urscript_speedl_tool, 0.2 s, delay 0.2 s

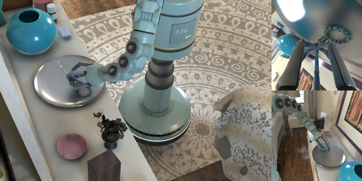R -195 1232 1134, -71 59 39, -62 -25 -74, 0, tips 0 -3 190, -10 3 180, 2 3 190, -5 7 193, -10 -3 193. Camera 1275, 4 75 66, 100 -6 0

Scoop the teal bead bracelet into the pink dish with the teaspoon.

speedl(in_tool([-0.005, 0.001, -0.012, 0.00, 0.00, 0.00]), a=5)
rq_move(255)
set_thumb([0.000, 0.020, -0.010])
set_index([0.024, -0.007, 0.012])
set_middle([0.000, 0.000, 0.000])
set_ring([0.013, -0.020, -0.012])
set_little([0.008, 0.005, -0.003])
